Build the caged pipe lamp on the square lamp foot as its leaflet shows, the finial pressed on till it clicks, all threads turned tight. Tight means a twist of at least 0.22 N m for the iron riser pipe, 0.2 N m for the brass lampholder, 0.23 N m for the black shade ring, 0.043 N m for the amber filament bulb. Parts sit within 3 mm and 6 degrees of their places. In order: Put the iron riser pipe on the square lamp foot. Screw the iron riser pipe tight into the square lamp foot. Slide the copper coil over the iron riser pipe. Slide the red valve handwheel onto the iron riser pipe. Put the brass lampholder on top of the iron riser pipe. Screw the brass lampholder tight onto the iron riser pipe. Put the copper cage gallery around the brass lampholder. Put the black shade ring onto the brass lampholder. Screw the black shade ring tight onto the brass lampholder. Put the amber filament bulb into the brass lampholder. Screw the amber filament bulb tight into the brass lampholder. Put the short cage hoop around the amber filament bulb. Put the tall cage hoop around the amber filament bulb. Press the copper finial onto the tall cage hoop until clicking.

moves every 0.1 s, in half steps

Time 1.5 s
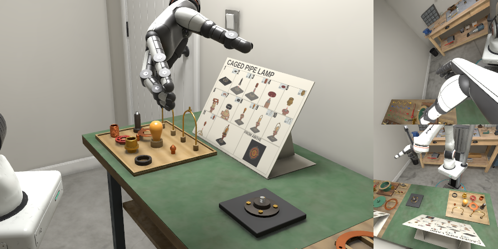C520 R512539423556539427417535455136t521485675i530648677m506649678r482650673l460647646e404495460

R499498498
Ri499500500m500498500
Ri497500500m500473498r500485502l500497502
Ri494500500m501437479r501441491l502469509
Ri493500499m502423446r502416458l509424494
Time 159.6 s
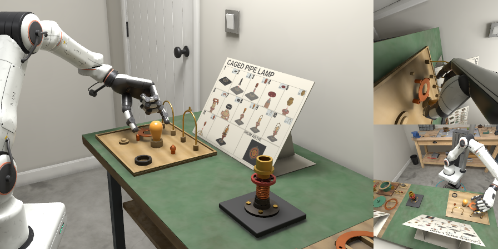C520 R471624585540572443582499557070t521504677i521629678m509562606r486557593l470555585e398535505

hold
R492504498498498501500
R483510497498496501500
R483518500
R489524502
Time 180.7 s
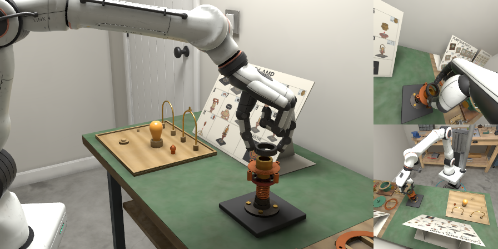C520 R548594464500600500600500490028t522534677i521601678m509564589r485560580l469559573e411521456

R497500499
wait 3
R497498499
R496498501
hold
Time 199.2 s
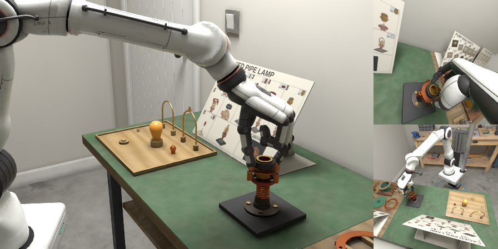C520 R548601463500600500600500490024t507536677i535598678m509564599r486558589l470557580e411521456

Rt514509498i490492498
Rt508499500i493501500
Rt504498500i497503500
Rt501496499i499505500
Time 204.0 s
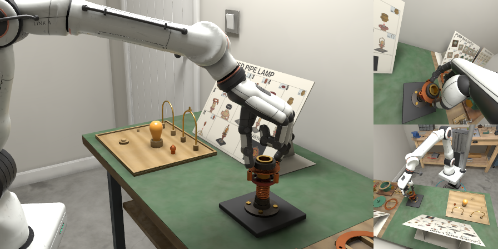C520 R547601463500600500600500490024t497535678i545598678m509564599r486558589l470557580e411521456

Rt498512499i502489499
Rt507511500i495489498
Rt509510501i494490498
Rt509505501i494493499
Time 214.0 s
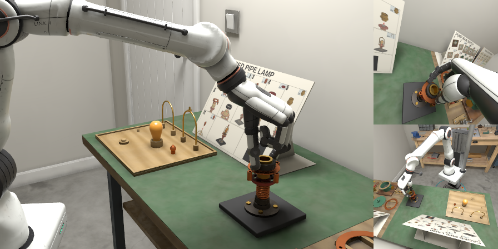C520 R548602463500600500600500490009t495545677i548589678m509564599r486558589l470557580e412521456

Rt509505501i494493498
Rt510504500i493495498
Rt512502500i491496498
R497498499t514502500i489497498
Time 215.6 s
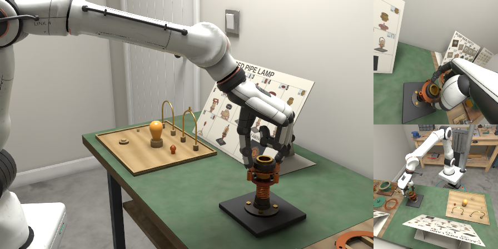C520 R547602463500600500600500490027t501534678i542600678m509564599r486558589l470557580e411521456

Rt494512499i506489499
Rt504512500i497489498
Rt508511500i493489498
Rt509506501i494493499
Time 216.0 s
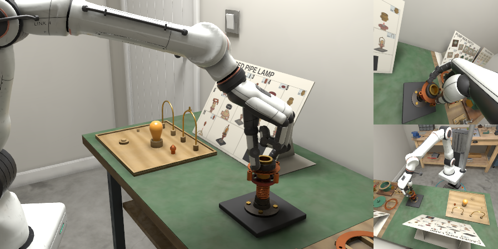C520 R547602463500600500600500490009t495545677i548589678m509564599r486558589l470557580e411521456

Rt509504501i493494499
Rt511503500i492495498
Rt513503500i490496498
Rt515503499i489497498
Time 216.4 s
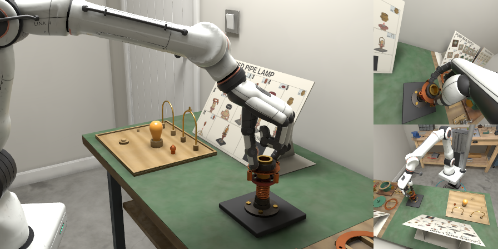C520 R548602463500600500600500490015t499542677i544592678m509564599r486558589l470557580e411521456

Rt516504499i487496498
Rt517506498i488495498
Rt516507498i489493498
Rt513509498i492491498
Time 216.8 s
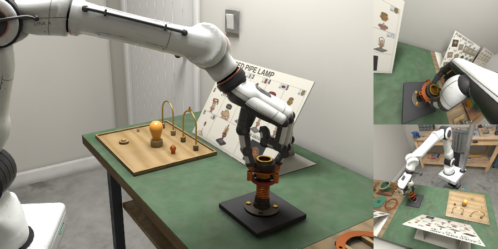C520 R548602463500600500600500490027t516534678i527600678m509564599r486558589l470557580e411521456

Rt506499499i495501499
Rt503496500i498504500
Rt501496500i500505500
Rt493497500i506503500
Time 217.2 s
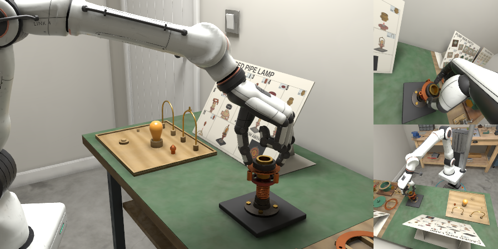C520 R547602463500600500600500490032t522530677i522604678m509564599r486558589l470557580e411521456

Rt482502500i516498500
Rt475509500i523491500
Rt478513499i521488500
Rt489513499i511489500
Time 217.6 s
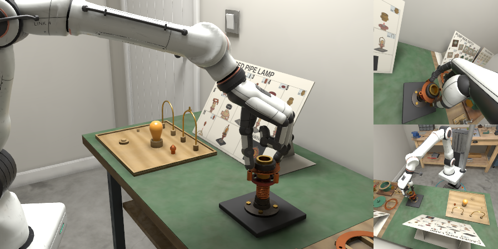C520 R547602463500600500600500490023t496536678i546597678m509564599r486558589l470557580e411521456

Rt501512499i501489499
Rt508512500i494489498
Rt510507501i494492498
Rt509505501i494494498
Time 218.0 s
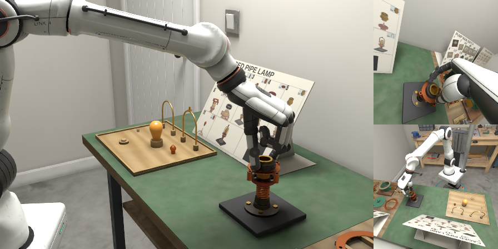C520 R547602463500600500600500490009t495545677i548589678m509564599r486558589l470557580e411521456

Rt510503500i493495498
Rt512503500i491496498
Rt515502499i489497498
R497498499t516503499i487496498
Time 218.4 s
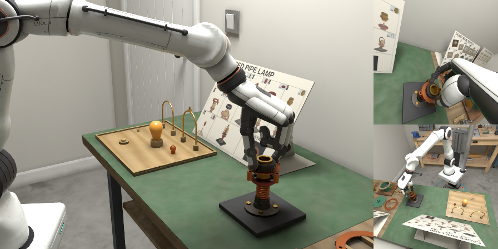C520 R548602463500600500600500490018t502539677i541595678m509564599r486558589l470557580e411521456

Rt517505498i487495498
Rt516507498i488493498
Rt514509498i490492498
Rt508499500i494501500
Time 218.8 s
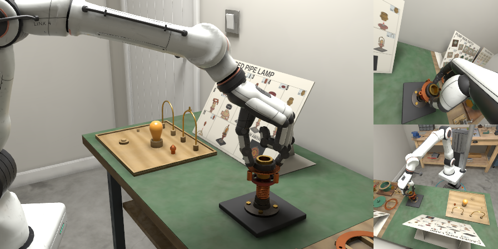C520 R548602463500600500600500490027t518533677i524600678m509564599r486558589l470557580e411521456

Rt504498500i497503500
Rt502496500i500505500
Rt497497500i503503500
Rt487499500i512500500
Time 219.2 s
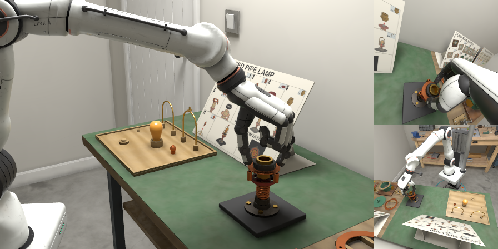C520 R547602463500600500600500490032t521530677i522605678m509564599r486558589l470557580e411521456

Rt477506500i521493500
Rt476512499i524488499
Rt484513499i515488500
Rt496512499i504489499
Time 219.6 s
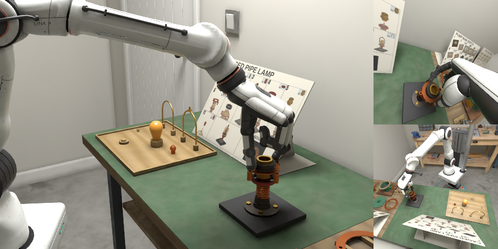C520 R547602463500600500600500490022t496537677i547596678m509564599r486558589l470557580e411521456

Rt505512500i495489499
Rt509511500i493490498
Rt509505501i494493499
Rt510504500i494494498
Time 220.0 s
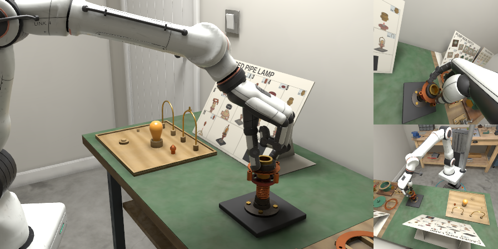C520 R547602463500600500600500490009t496545677i547589678m509564599r486558589l470557580e411521456

Rt512503500i492496498
Rt514502500i490497498
Rt515502499i488497498
Rt516504499i487496498
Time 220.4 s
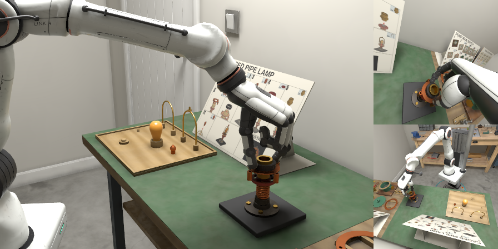C520 R548602463500600500600500490020t504538677i538596678m509564599r486558589l470557580e411521456

Rt517506498i488494498
Rt515508498i489492498
Rt512509498i492491498
Rt505499500i495502500
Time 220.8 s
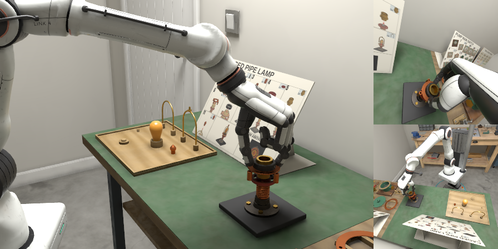C520 R548602463500600500600500490028t519533677i523600678m509564599r486558589l470557580e411521456

Rt502496500i499505500
Rt500496500i502505500
Rt492498500i509502500
R499500498t481503500i518496500
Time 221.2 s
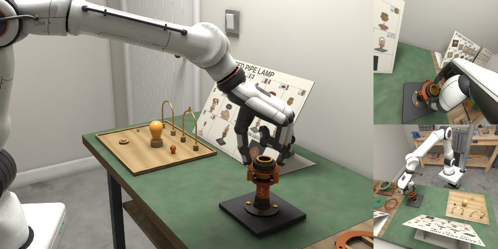C520 R547602463500600500600500490034t519529677i525605678m509564599r486558589l470557580e411521456

Rt475510500i523490500
Rt479513499i519488500
Rt492513499i509489499
Rt503513500i499489499
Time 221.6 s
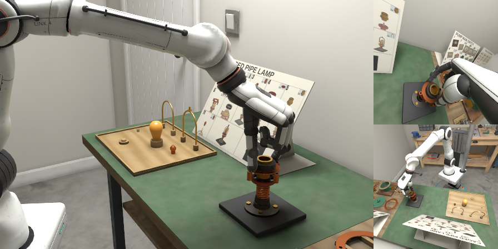C520 R548602463500600500600500490019t493539677i549595678m509564599r486558589l470557580e412521456

Rt508512500i493489498
Rt509507501
Rt509505500i493494498
Rt511503500i493495498
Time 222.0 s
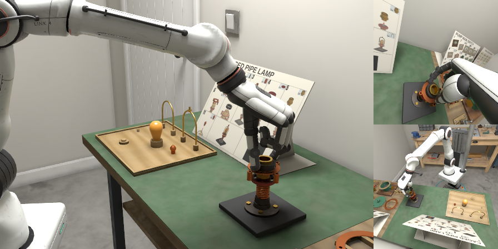C520 R548602463500600500600500490010t495545677i547590678m509564599r486558589l470557580e412521456

Rt513503500i491496498
Rt515503499i489496498
Rt516504499i487496498
Rt517505498i487495498
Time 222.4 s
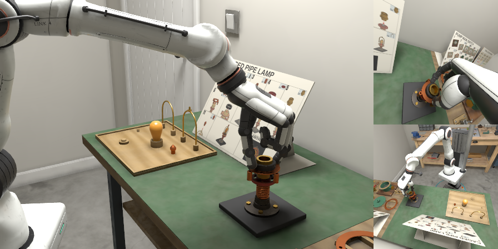C520 R548602463500600500600500490022t506537677i536597678m509564599r486558589l470557580e412521456

Rt516507498i489493498
Rt514509498i491492498
Rt509499500i493502500
Rt508497500i496504500
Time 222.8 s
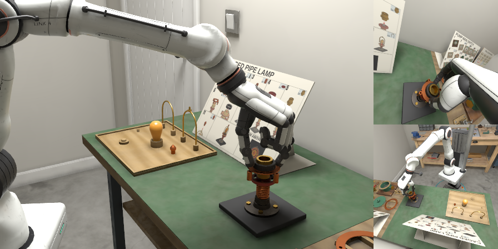C520 R548602463500600500600500491027t515533677i524600678m509564599r486558589l470557580e411521456

Rt506495500i499505500
Rt497497500i505503500
Rt485501500i514499500
Rt476508500i522493500
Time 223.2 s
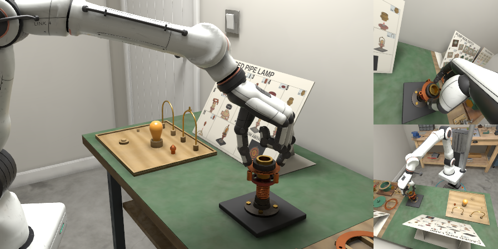C520 R548602463500600500600500490034t515529677i528605678m509564599r486558589l470557580e412521456

Rt477513499i523488499
Rt486513499i513488499
Rt498512500i502489499
Rt507511501i495489499
